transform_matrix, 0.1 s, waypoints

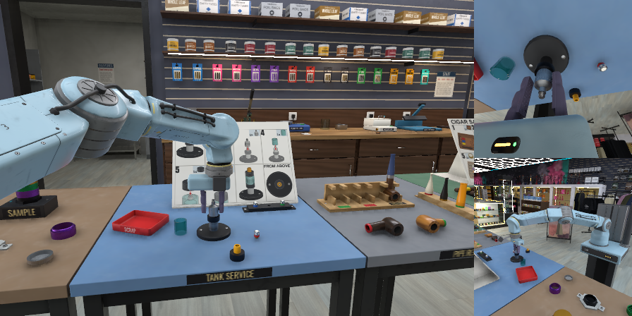R 671 -348 71, 1 1 -100, -8 -100 -1, 33. Camera -24 -281 348, 97 -16 -20, -16 -99 1
matrix: 0.997 -0.079 0.007 0.671 -0.079 -0.997 0.010 -0.348 0.007 -0.010 -1.000 0.071; gripper: 0.033

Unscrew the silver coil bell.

matrix: 0.834 -0.552 0.008 0.664 -0.552 -0.834 0.013 -0.346 0.000 -0.015 -1.000 0.071; gripper: 0.034
